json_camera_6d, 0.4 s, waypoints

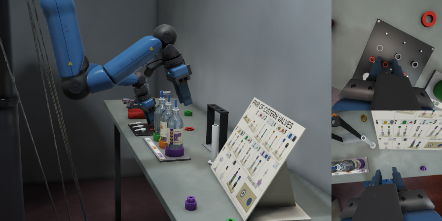R 65 -35 1450, 30 90 32, 32 22 -92, 32. L -68 54 2113, 28 88 38, 50 20 -84, 32. Base. Camera 1383, 2 -97 -23
{"right": {"position": [0.065, -0.035, 1.450], "rotation": [0.897, -0.382, 0.224, 0.322, 0.216, -0.922], "gripper": 0.032}, "left": {"position": [-0.068, 0.054, 2.113], "rotation": [0.821, -0.427, 0.378, 0.495, 0.204, -0.844], "gripper": 0.032}, "base": [0.000, 0.000, 0.000]}

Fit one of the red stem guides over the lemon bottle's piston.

{"right": {"position": [0.065, -0.035, 1.450], "rotation": [0.897, -0.382, 0.224, 0.322, 0.216, -0.922], "gripper": 0.032}, "left": {"position": [-0.068, 0.062, 2.115], "rotation": [0.818, -0.427, 0.386, 0.500, 0.198, -0.843], "gripper": 0.032}, "base": [0.000, 0.000, 0.000]}
